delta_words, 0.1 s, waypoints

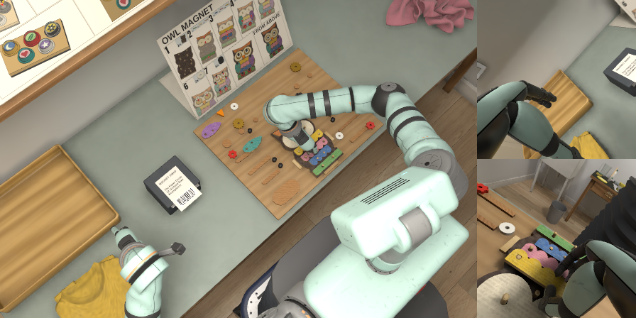R 233 1405 618, 14 96 23, 65 9 -76, 8, tips 15 24 90, 15 53 92, 6 37 57. L -211 1140 247, 0 100 0, 67 0 -74, 81, tips 13 10 103, 18 -89 104, 3 -90 105. Base. Camera 1431, 2 93 38, 100 -2 0

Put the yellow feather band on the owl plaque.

R left 1 down 1 tipaway 0 close 2t500501500i500499500m500500500 L right 0 tipaway 0 B500501499
